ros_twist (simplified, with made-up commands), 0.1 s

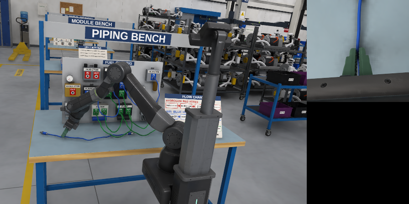R 527 524 21, 17 43 -88, 93 -38 0, 4. Base. Camera -1044 588 753, 89 -35 -30, -34 -94 11

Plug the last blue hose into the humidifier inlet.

twist: {linear: {x: -0.001, y: 0.004, z: -0.001}, angular: {x: -0.01, y: -0.04, z: 0.00}}
gripper: {position: 0.000}
cmd_vel: {linear: {x: 0.000, y: 0.000}, angular: {z: 0.00}}
